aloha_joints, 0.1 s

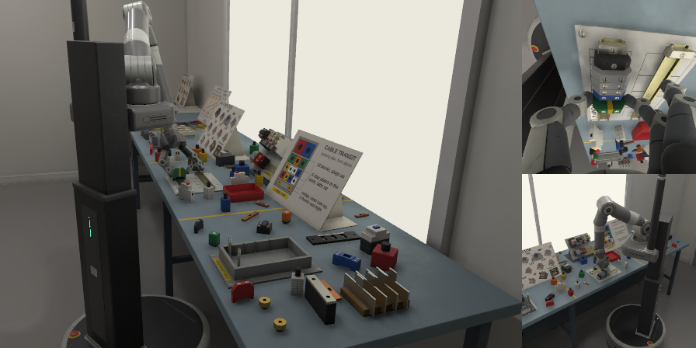R joints -58 53 -20 135 8 13 53, 311 104 53, -4 -36 -93, 91 -39 11, 49, tips 0 -38 175, 30 95 176, 0 35 177, -30 94 176. Torso joints 921. Base. Camera -832 -1390 608, 72 64 -29, 67 -74 3
[-1.017, 0.917, -0.342, 2.348, 0.145, 0.231, 0.927, 0.32, 0.000, -0.038, 0.175, 0.030, 0.095, 0.176, 0.000, 0.035, 0.177, -0.030, 0.094, 0.176, 0.921, 0.000, 0.000, 0.000]

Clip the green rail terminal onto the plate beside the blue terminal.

[-1.016, 0.933, -0.338, 2.339, 0.157, 0.218, 0.938, 0.22, 0.000, -0.009, 0.166, 0.030, 0.095, 0.176, 0.000, -0.006, 0.161, -0.030, 0.095, 0.176, 0.921, 0.000, 0.000, 0.000]
